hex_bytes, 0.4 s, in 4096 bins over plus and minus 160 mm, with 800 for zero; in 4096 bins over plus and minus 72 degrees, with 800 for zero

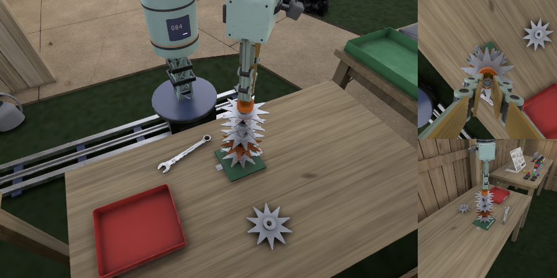R 79 411 483, 0 100 0, -37 0 -93, 18. Camera 741, -3 79 62, 100 4 0

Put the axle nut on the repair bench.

7F47FD8007FB7FE439ED9
